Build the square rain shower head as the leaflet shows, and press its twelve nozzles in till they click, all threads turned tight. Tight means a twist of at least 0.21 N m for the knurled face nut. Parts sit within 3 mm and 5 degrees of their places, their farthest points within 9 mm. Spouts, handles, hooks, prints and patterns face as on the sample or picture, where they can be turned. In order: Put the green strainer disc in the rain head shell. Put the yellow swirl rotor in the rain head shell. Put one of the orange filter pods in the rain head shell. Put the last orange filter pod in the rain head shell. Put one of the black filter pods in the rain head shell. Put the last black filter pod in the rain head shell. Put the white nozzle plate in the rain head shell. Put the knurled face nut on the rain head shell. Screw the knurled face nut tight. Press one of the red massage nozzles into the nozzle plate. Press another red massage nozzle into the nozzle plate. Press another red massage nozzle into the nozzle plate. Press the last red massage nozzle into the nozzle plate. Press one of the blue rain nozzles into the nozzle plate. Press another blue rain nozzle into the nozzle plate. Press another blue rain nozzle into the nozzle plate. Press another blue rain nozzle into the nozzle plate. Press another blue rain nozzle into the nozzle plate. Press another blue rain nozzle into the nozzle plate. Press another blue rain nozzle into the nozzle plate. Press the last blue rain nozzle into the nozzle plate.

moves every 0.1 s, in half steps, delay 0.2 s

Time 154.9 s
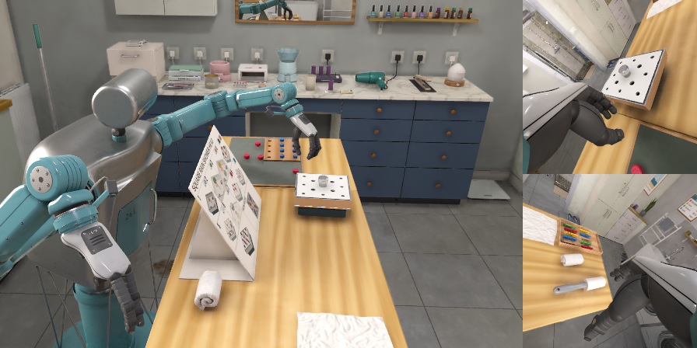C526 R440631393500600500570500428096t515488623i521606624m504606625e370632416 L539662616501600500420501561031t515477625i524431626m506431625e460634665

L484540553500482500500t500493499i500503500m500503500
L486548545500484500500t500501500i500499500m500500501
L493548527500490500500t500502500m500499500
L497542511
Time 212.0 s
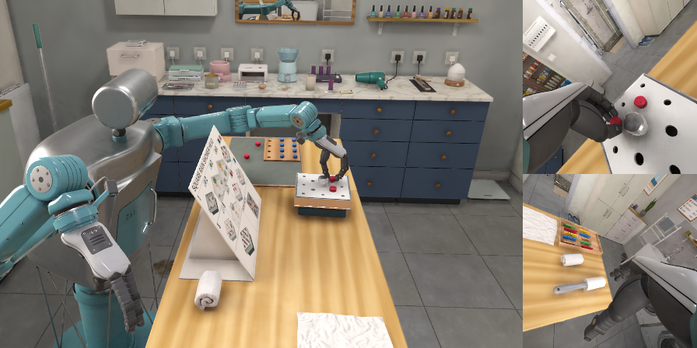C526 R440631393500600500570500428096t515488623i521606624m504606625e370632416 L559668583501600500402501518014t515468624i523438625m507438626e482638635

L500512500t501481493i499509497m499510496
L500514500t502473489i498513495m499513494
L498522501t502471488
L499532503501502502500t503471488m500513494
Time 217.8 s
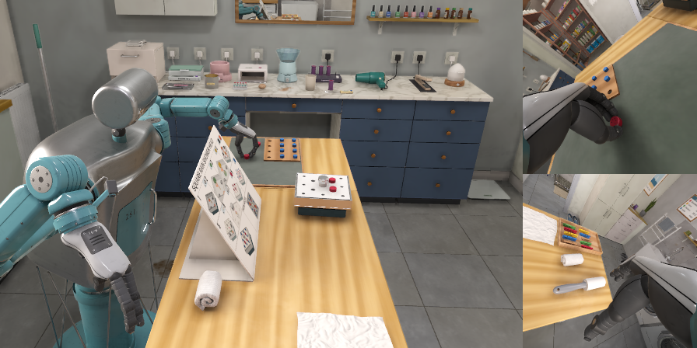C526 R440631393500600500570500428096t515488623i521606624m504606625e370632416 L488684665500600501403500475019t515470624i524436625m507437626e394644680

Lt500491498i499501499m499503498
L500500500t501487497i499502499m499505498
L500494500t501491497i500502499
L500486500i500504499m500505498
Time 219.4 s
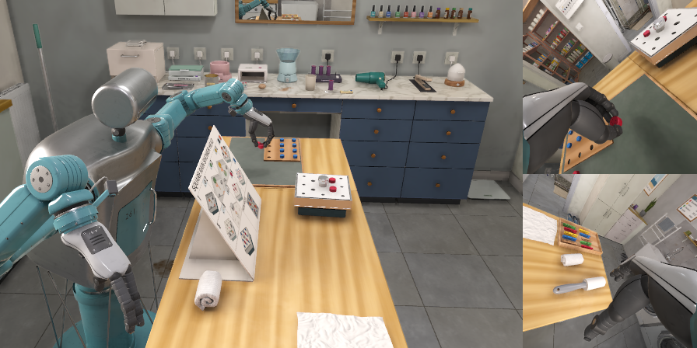C526 R440631393500600500570500428096t515488623i521606624m504606625e370632416 L503662637500600501400500494016t515469624i524438625m506439625e427639681

L557488401499520498500t500489497
L557488401500520500500i499505498m500506497
L556488399500522500500e586490442
L557486401499522498500
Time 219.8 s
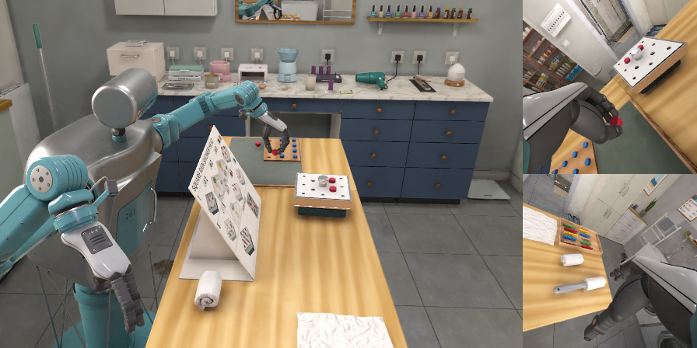C526 R440631393500600500570500428096t515488623i521606624m504606625e370632416 L515660616500600500400500510015t515469624i524438626m506439625e449638673

L557486401499520498500
L557490401499520498500
L557492401499522498500
L556496404499520498500
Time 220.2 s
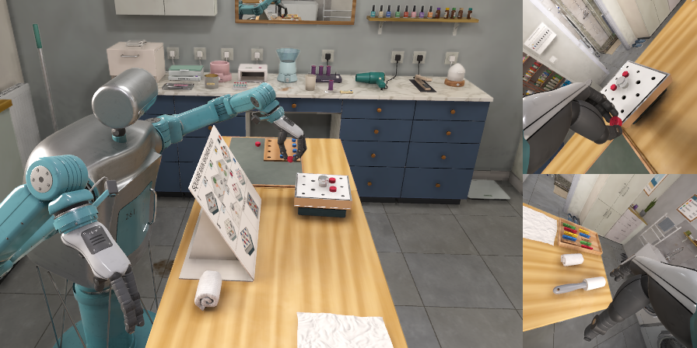C526 R440631393500600500570500428096t515488623i521606624m504606625e370632416 L527657595500600500403500525015t515469624i524439625m507439625e467636658

L549508412500518500500
L540520429500514500500e531500441
L523534459499508498500e513508474
L508540486
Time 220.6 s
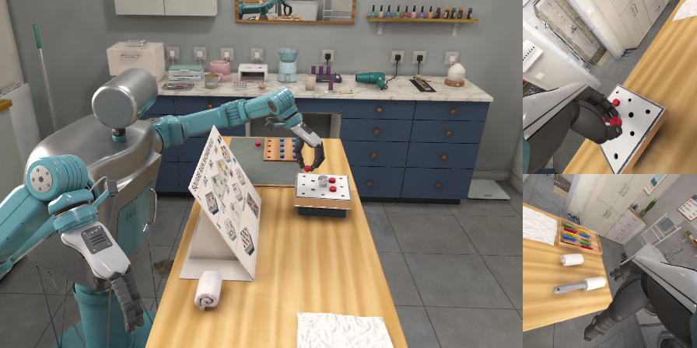C526 R440631393500600500570500428096t515488623i521606624m504606625e370632416 L539656575499600500408499539015t515469624i524439625m507439625e479635641

L502534499
L500518500
L500508500
hold
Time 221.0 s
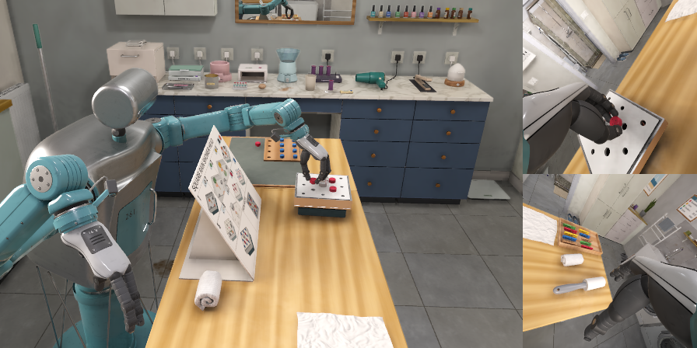C526 R440631393500600500570500428096t515488623i521606624m504606625e370632416 L542664569500600500409500542015t515469624i524439625m507439625e481637638

hold
hold
L500510500t501487496i499506498m499507497
L498518501t501485496m499508497
L498522501
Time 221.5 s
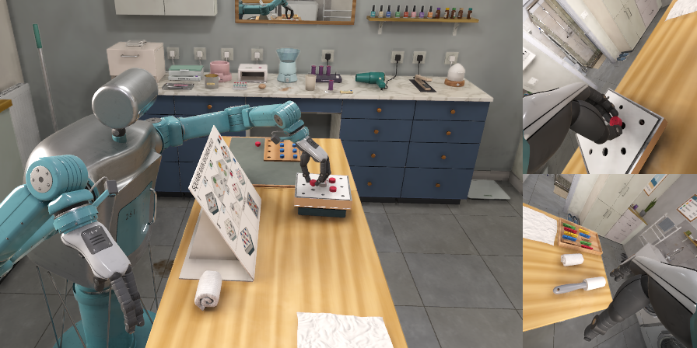C526 R440631393500600500570500428096t515488623i521606624m504606625e370632416 L542665569500600500409500542015t515469624i524439625m507439625e481638638

L501518502
L501510502i499507498
hold
hold
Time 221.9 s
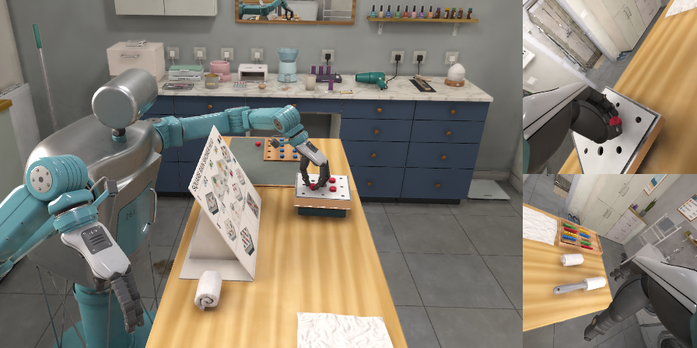C526 R440631393500600500570500428096t515488623i521606624m504606625e370632416 L542668569500600500409501542015t515469624i524439625m506439625e481640639

L500508500t502478492i498510496m500511495
L500512500t503473490i497512496m500514494
L501520502t503473489i497513495
L499526503501504502500m499514494
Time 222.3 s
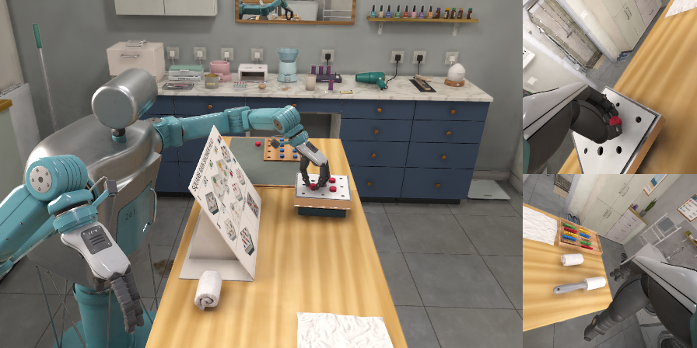C526 R440631393500600500570500428096t515488623i521606624m504606625e370632416 L542668569501600500409501542014t515469624i524439625m506440625e481640639

L500534504501516502500
L499540505501528502500
L499538505502522503500
hold
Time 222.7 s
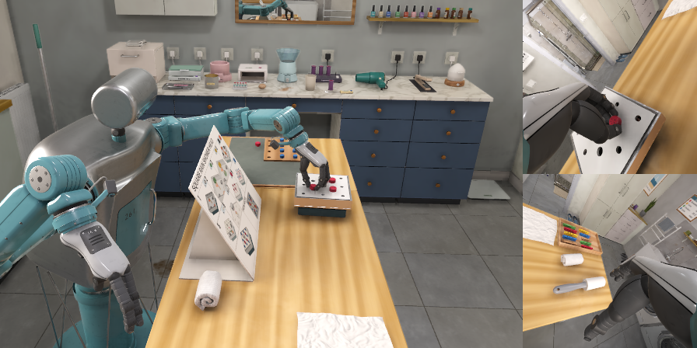C526 R439631393500600500570500428096t515488623i521606624m504606625e370632416 L542669570502600499412502547013t515468624i523439625m506440625e480641640

hold
hold
L501518502t502480493i499511497m500511496
L502504499t500493498i500504499m500504498
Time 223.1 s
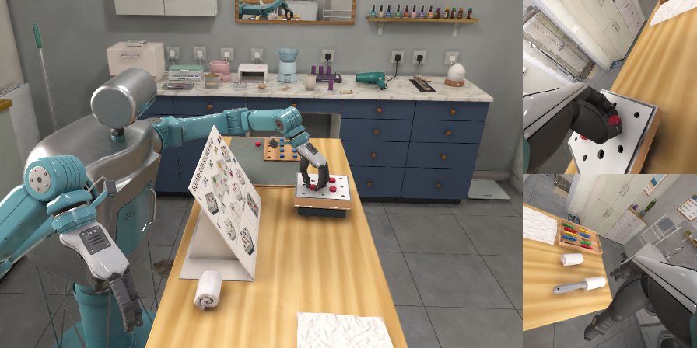C526 R439631393500600500570500428096t515488623i521606624m504606625e370632416 L542670570502600498417503555013t516467623i523438625m506440625e480642641

L500502500t500501500i499500500m500500499
L500502500t500501500i499499500m500499500
Lt500501500i499498500m500499500
Lt500501500m500499500
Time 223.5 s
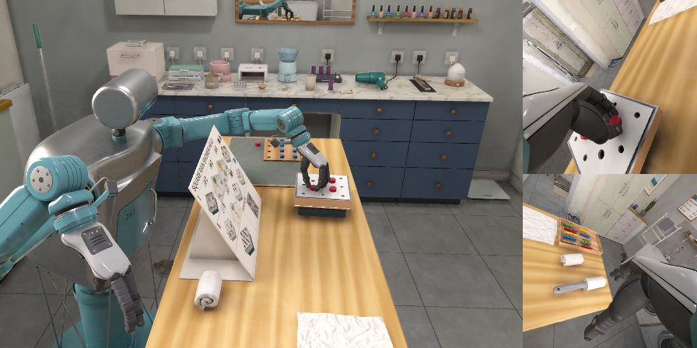C526 R440631393500600500570500428096t515488623i521606624m504606625e370632416 L542670570500600500416501555017t516469624i524437625m506438625e480641640

L499498498500496500500
L499494498500492500500
L499492498500490500500
L501490497500492500500t499499501i501502500m500499500
Lt499497501i501504500
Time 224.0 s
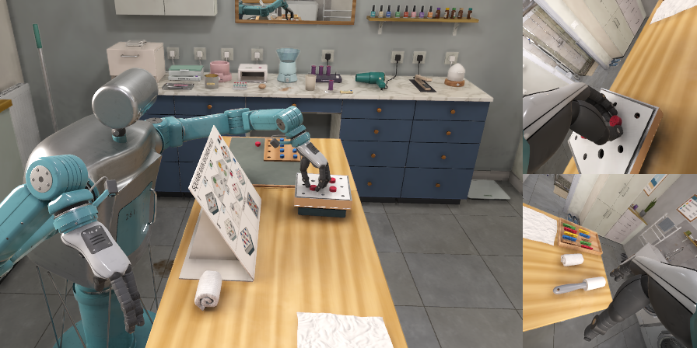C526 R440631393500600500570500428096t515488623i521606624m504606625e370632416 L542669570500600500415500553019t516471624i523435625m506437625e481641640

hold
Lt500495500i500505500
Lt500500499i500505500
L500502500i500505500
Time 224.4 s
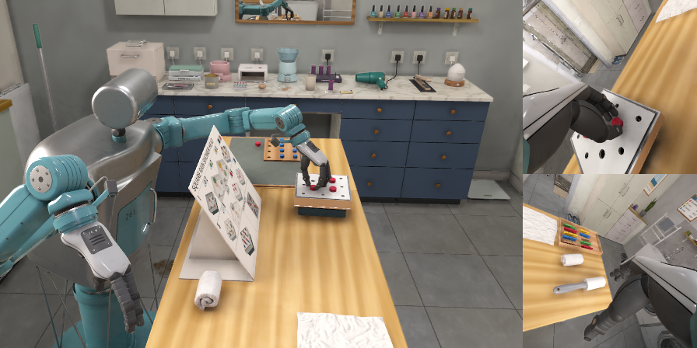C526 R440631393500600500570500428096t515488623i521606624m504606625e370632416 L542668569500600500413500550017t515469625i524438625m506436625e481640639

Lt500494498i499501499m500502499
Lt500490498i499501499m500503499
L498504501t500492499i499501499
L501508502i499503499
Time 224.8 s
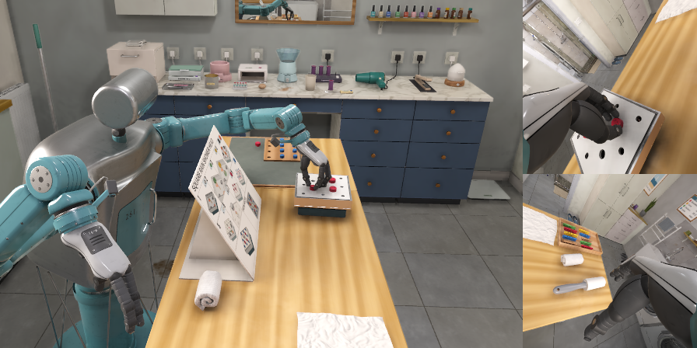C526 R440631393500600500570500428096t515488623i521606624m504606625e370632416 L542668569500600500413500550015t515469624i524441626m506436625e481640639

L501516502i499504499
L500524504
L500532504501508502500e496506509
L501540506501522502500
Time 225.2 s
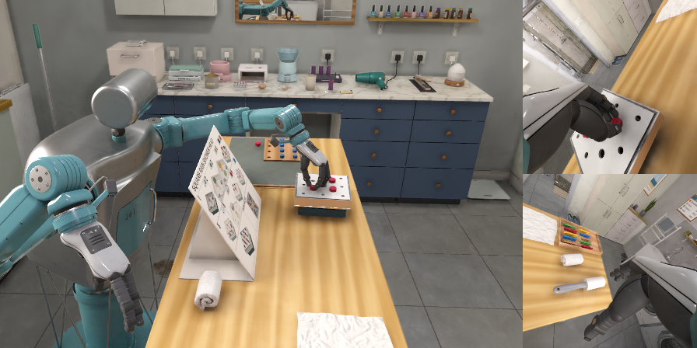C526 R440631393500600500570500428096t515488623i521606624m504606625e370632416 L542668569501600499413501550012t515466624i524440625m506438624e481641639

L502542508504526502500i500503499
hold
Li499504499
L503534505502500503500t499493498
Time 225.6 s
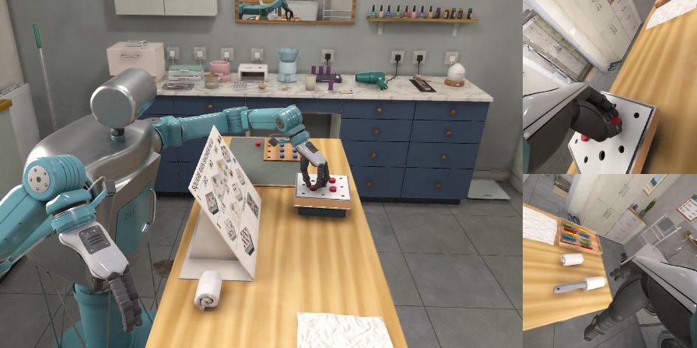C526 R439631393500600500570500428096t515488623i521606624m504606625e370632416 L542669570502600498420503560013t517466624i524439626m506438624e480641641

Lt499492498
L503534505501502502500t500490497i498506498m500504499
L503536505504512502500
L504538507504520502500t500488497i499508498m500505499
